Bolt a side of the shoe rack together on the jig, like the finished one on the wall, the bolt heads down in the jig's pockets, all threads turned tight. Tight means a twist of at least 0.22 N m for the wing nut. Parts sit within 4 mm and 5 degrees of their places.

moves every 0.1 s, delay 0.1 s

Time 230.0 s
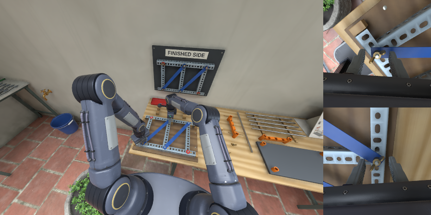C547 R516682385500600500497500600046e545590320 L465683334500600500569500572046e448550314

R501500499501440500500 L500500499500440500500
R501499499501439500500 L501499499500440500500
R500499499500439500500 L501499499500439500500
R500499499500439500460 L500499499500440500460
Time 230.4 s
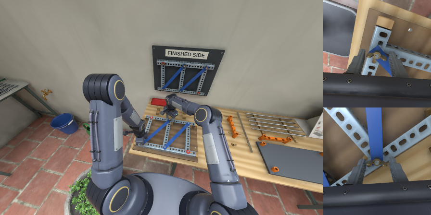C547 R516683385500600500420500560046e549592321 L465683334500600500486500599046e456549314

R500499499500439500460 L500500498500440500460
R501499498500444500460 L501499498501445500460
R501499499500465500500 L501499499501465500500
R501499499501486500468 L500499499500486500460
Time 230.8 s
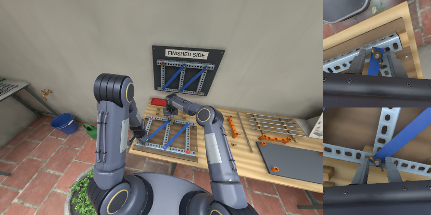C547 R516683385500600500402500482025e551594322 L465683334500600500418500557036e464548312

L499500499500498500471
R501500499500500500500
hold
hold
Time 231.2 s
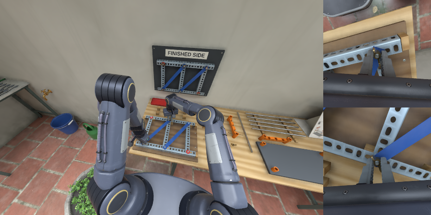C547 R515683385500600500403500476014e552594322 L464683334501600500415500553014e465548312

hold
R501500499500525500500 L500500499500525501500e491501502
R501500499500550500500 L500500499500550501500
R500500499500561499500 L500500499500561500500
R500500499500562499500 L500500499500561500500
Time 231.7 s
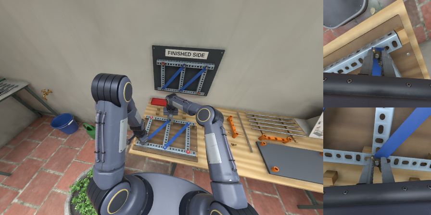C547 R515682385500600500401500511014e551594322 L464682334500600500438500579014e461548312

R500500499501561500500 L500500499500561500500
R500500499501561500500 L501500499500561500500
R500500499500560500500 L501500499500560500500
R500500499500561500500e494499499 L501500499500561500500
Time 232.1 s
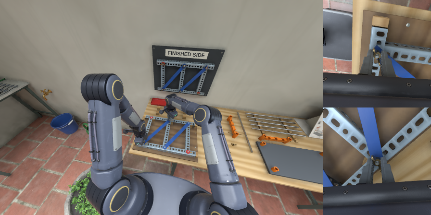C547 R516682385500600500447500585014e547591321 L464682334500600500524500597014e454549314

R500500499501561500500 L501500499500560500500e476505505
R500499500501562500500 L500500499500561500500
R500499500501560500500 L500500499500559500500
R500499500501562500500 L500500498500561500500
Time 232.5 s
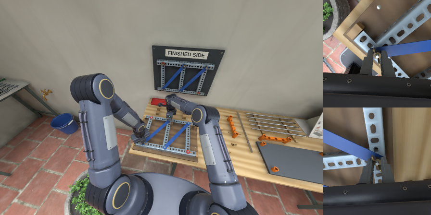C547 R516683385500600500533500594014e544590320 L465683334500600500591500542014e445550315

R500499500501562501500 L500500498500562500500
R500499500501561500500 L500500498500560501500
R501499500501560500500 L500500498500560501500
R501499500501561500500 L500500499500561501500
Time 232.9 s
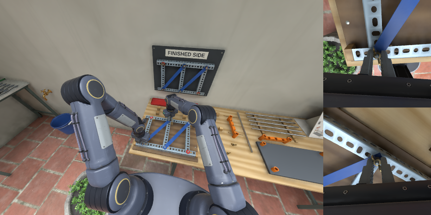C547 R516683385500600500594500533014e540588319 L465683334500600501590500456014e437553316

R501499500501561500500 L500500499499560500500
R501499500501561500500 L500500499500560500500
R501499500501561500500 L500500499500561500500e482510503
R501499500501561500500 L500500499501561501500
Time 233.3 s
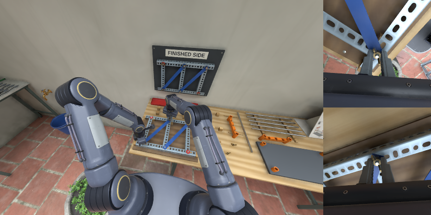C547 R516683385500600500585500447014e535587318 L465683334501600500521500402014e429556317

R501499500500560500500 L500500499501560501500
R501499500500561500500 L500500499500561500500
R501499500501562500500 L500500499500562500500
R501500500501561500500 L500500499500560500500e486510502
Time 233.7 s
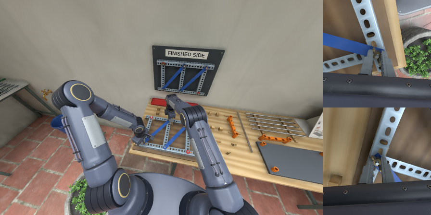C547 R515683385500600499511499401014e530588317 L465683334500600500436500423014e423560317

R501500499501561500500 L500500499501561501500
R501499499500561500500 L500500499500561500500
R501499499500562500500 L500500499500562500500
R501499499500557499510 L500500500500556500510
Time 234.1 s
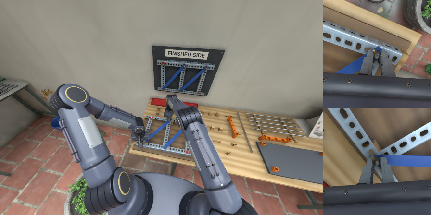C547 R515683385500600500429500430014e526588316 L465683334500600500400500502014e418563318

R501499499501536499506 L500500499501536500506
hold
R501499499500502500500
L501500499500500500500
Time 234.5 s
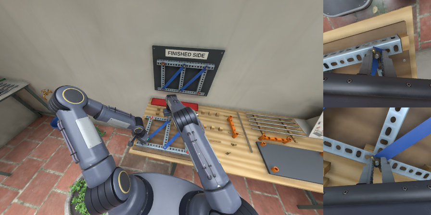C547 R516683385500600501403501477016e523589315 L464683334500600500415500553023e416565318

L502499499
R501499499500495500526 L501499499500496500526e499503501
R501499499500475500500 L501499499500475500500e502500501
R500499499500453500500 L501499499500452500500
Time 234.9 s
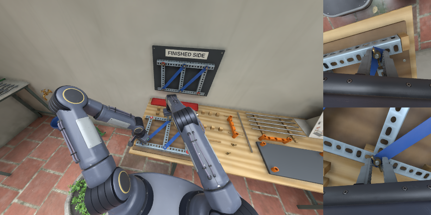C547 R516683385501600500403501475020e523589315 L465683334500600500414500552020e415565318

R500500498500441500500 L501499499500441500500
R501500498500439500500 L500499499500440500500
R501499499500440500500 L500499499500440500500
R501498499500439500500 L501499499500439501500e510495500
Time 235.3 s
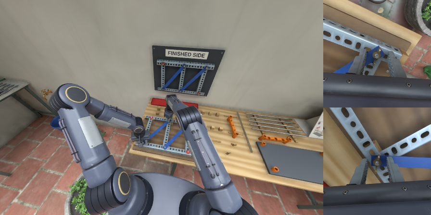C547 R516683385501600500449500414044e527588316 L465683334501600500403501477046e419562318

R501499499500440500500 L501499499500440500500
R501500499500440500500 L500499499500439500500
R501499499500439500500 L501499498500439500500
R501499499500439500500 L501500499500439500500
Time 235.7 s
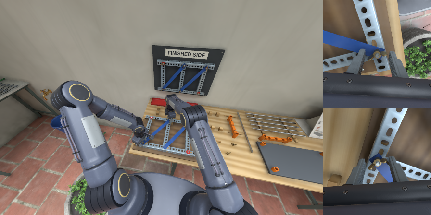C547 R516683385500600501535500406046e532587317 L465683334500600500458500409046e424559317

R500499499500439500500 L501500499500439500500
R500499498500438500460 L500499499500438500460
R501499498500438500460 L501499499500438500460
R501499499500444499460 L501499499500444500460
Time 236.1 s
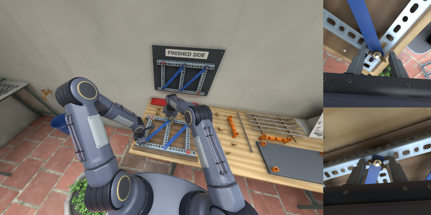C547 R515683385500600501595500470046e537587318 L465683334500600500545500411046e431555316

R500499499500464499500 L501499499500464500500
R501500499500486500469 L500499499500486500500
L500500499500498500469
hold
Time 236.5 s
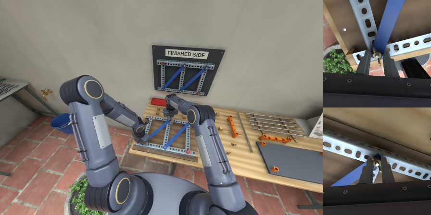C547 R516682385500600501597500524014e539588319 L465683334500600500585500447016e436553316

L500500499
hold
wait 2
R501500498500522500500 L500500499500521500500
R501500498500543500500 L500500499500543500500e484508503
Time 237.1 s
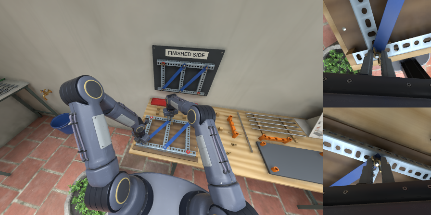C547 R516682385500600501597500524014e540588319 L465683334500600500585500447014e436553316

R501500498500552500500 L500500499500552500500
R501500498500553500500 L500500499500553500500
R500500499500552500500 L500500499500552500500
R500500499500553500500 L500500499501553500500
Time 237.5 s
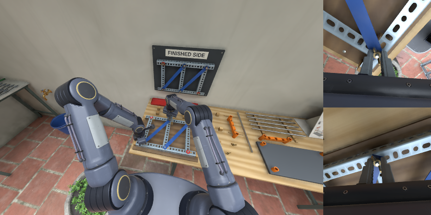C547 R516683385500600501586500448014e536587318 L465683334500600500523500403014e429556317

R500500499500552500500 L500500499501552500500
R500500499500552501500 L500500499500552501500
R500500499501552501500 L500500499500552501500
R500500499501553500500 L500500499500552500500e487510502
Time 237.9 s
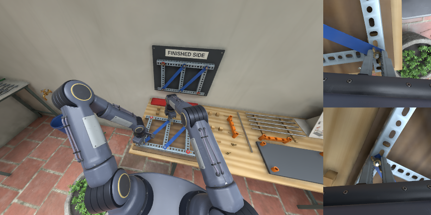C547 R516683385500600500536500407014e532588317 L465683334500600500458500409014e424559317

R500500499500554500500 L500500499500553500500
R500500499500550500500 L500500499500550500500
R500500500501532500500 L500500499500532500500
R500500500501514500500
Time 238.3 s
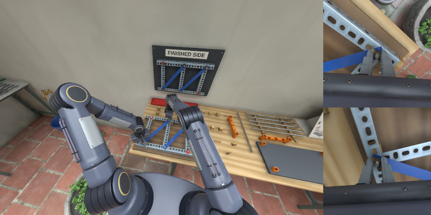C547 R516683385500600499464500407015e528588316 L465683334500600500408500461014e420562318

L500500499500504500500
hold
hold
R500500500501502500512 L500500499500501500512
hold
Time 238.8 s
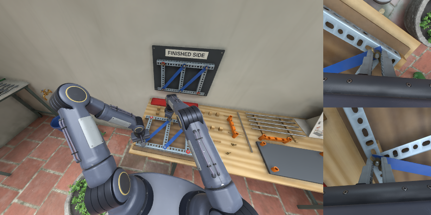C547 R516683385500600500454500411015e527588316 L465683334500600500404500471015e419562318

hold
hold
R501496499 L501497498
R501483498 L501485498
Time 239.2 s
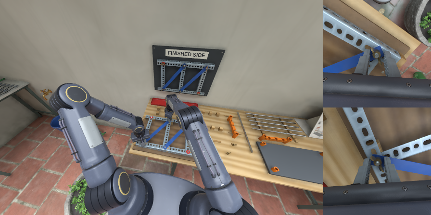C547 R516683385500600500453500412027e527588316 L464683334500600500404500471027e419562317

R502467498500499500500 L501472499500498500500
R508453495500495500500 L503464499501485500500
R518449490500491500500 L506463499500470500500
R534459483500488500500 L512466500500458500500
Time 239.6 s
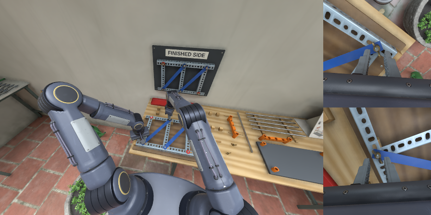C547 R517671385500600500455501411027e528580313 L465673334500600500407501463027e419556310

R549475477500487500500 L518471501500452500500
R558489473500486500500 L524478502500449500500
R559497472499486500500 L528486502499449500500
R559499472499486500500 L531492502499449500500e521499511
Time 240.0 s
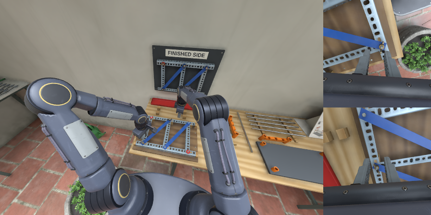C547 R535659376500600501473501404027e539563306 L472661335500600501450501413027e424548304

R559499472500486500500 L532496502500449500500e524500514
R559499472500486499500 L531499502500448500500e526500512
R559500472500486499500 L529499502500448500500e527499509
R560500472500486500500 L525500501500448500500e526499506
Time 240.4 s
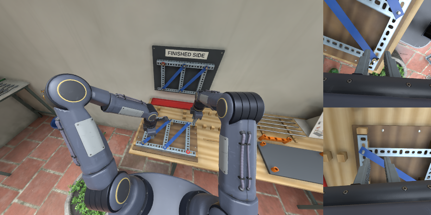C547 R560659364500600501494501400027e555555300 L485659336500600500523500403027e434547308

R558499472500487500500 L521499501500450500500e524498504
R559499471499486500500 L518499501500449500500e522497501
R559499472500486500500 L514499501500451500500e520497499
R559500472500486499500 L507500500501469500500e512498499
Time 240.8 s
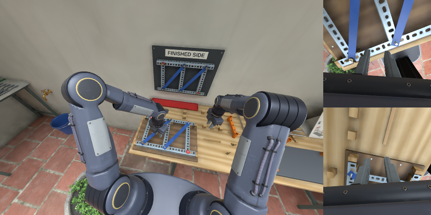C547 R585659353500600500514501401027e570551293 L494659337500600500584500445027e445546309

R558499472500486499500 L502500499501489500500
R558499472499486500500
R559499472500486500500
R558499473500486499500
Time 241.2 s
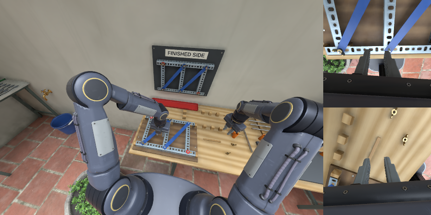C547 R611659341500600500534500406027e584551286 L496659337500600500595500470027e448545309

R558499472500486499500
R558499472500486500500
R558499472500486500500
R558499472500485499500
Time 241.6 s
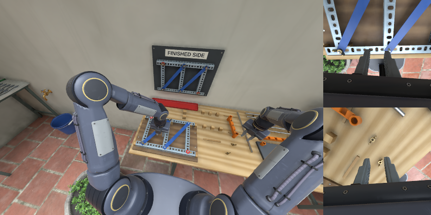C547 R635659330500600500552500415027e596554279 L496659337500600500595500470027e447545309

R552499475500485499500
R544499478500486500500
R532500484500487500500
R517499491500492499500
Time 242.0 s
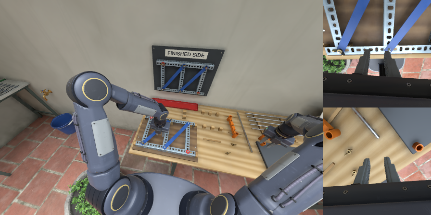C547 R658659319500600500569500428027e606560275 L496659337500600500595500470027e447545309

R504499497500497499500
hold
hold
hold
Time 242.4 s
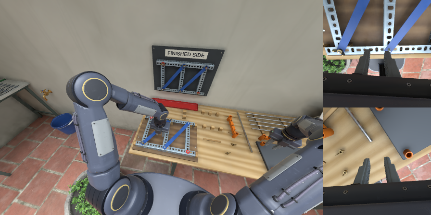C547 R662659317500600500575500433027e608562274 L496659337500600500595500470027e447545309

hold
R498498500 L498499499
R497498500
hold
hold
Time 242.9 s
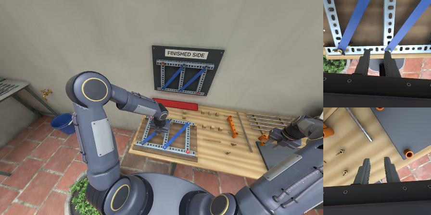C547 R662659317500600500574500433027e608562274 L496659337500600500595500470027e447545309

hold
B500498500
B501493500
B503485500
B505477500
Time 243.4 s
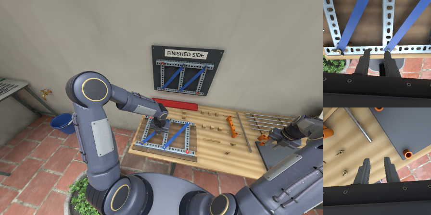C547 R662659317500600500574500433027e609562274 L496659337500600500595500470027e448545309

L501500500 B506469500
B507462500
L500499499500499500500 B509455500
B510450500
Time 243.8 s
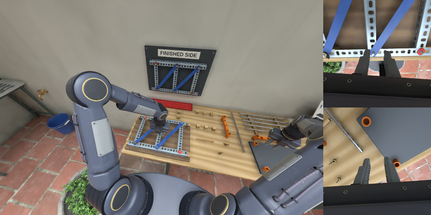C547 R662659317500600500574500433027e608562274 L496659337500600500595500470027e448545309

L500499499500500500500 B511444501
B512439501
B513435500
B513432500
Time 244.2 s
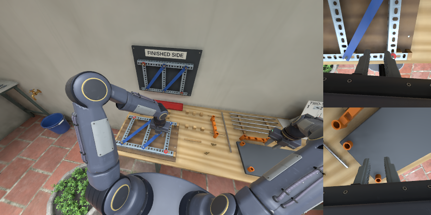C547 R662659317500600500574500433027e605562274 L496659337500600500595500470027e444545309

L500500499 B513430500
B514429500
B514429500
B514431501
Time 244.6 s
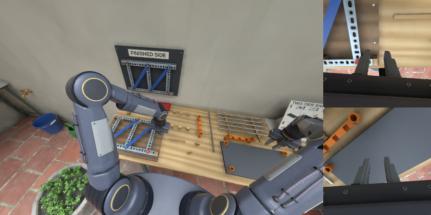C547 R662659317500600500574500433027e604562274 L495659337500600500595500470027e443545309

B514431501
B513434500
B512437500
B511440500
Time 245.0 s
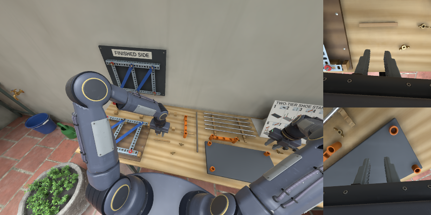C547 R662659317500600500574500433027e604562274 L495659337500600500595500470027e443545309

B510446500
B509453500
B509458500
B507465500
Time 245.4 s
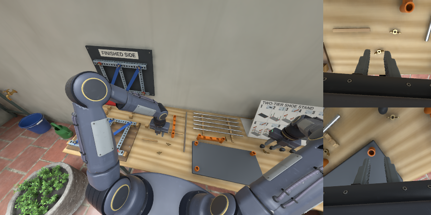C547 R661659317500600500574500433027e605562274 L495659337500600500595500470027e444545309

B505472500
B504480500
B503488500
hold
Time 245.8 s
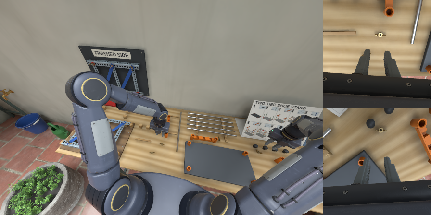C547 R661659317500600500574500433027e607562274 L495659337500600500595500470027e446545309

hold
hold
hold
hold
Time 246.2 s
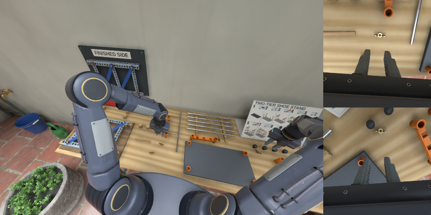C547 R662659317500600500574500433027e608562274 L496659337500600500595500470027e447545309

hold
hold
R504505502500481500500 L500507499500520500500
R509512505500462500500 L501515499500540500500
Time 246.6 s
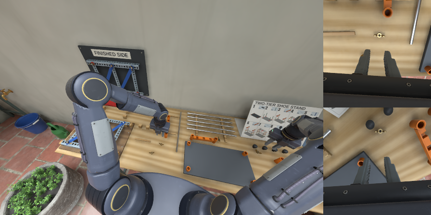C547 R662659317500600500576500435027e608562274 L496659337500600500595500467027e447545309

R514520507500454500500 L502522499500548500500
R515524508500454500500 L502525499500549500500
R514527507500455500500 L502526499500548500500
R511528505500456499500 L502527499500546499500
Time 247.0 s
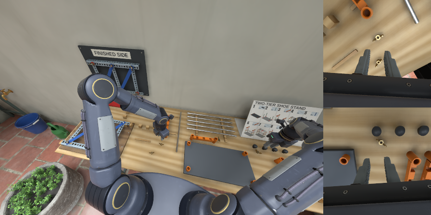C547 R668669320500600500600500496027e615571275 L497669337500600500551500414027e447551317

R506526502500468499500 L501526499500535499500
R501522501500482499500 L499523499500521500500
R499512500501492500500 L499513499500509500500
hold
